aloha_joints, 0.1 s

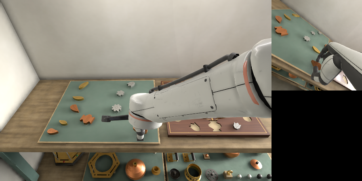R joints -54 -5 140 -67 33 84, 379 310 35, -1 1 -100, 98 17 -1, 10, tips 24 43 155, 25 86 157, 9 62 92, -14 59 81, -31 59 74. Torso joints 377. Base. Camera -35 213 605, 74 19 -65, 22 -97 -4
[-0.938, -0.080, 2.446, -1.169, 0.576, 1.475, 0.07, 0.024, 0.043, 0.155, 0.025, 0.086, 0.157, 0.009, 0.062, 0.092, -0.014, 0.059, 0.081, -0.031, 0.059, 0.074, 0.377, 0.000, 0.000, 0.000]

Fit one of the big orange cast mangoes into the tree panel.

[-0.937, -0.077, 2.426, -1.160, 0.666, 1.504, 0.00, 0.026, 0.058, 0.149, 0.027, 0.072, 0.150, 0.009, 0.064, 0.090, -0.015, 0.061, 0.079, -0.030, 0.059, 0.072, 0.377, 0.000, 0.000, 0.000]
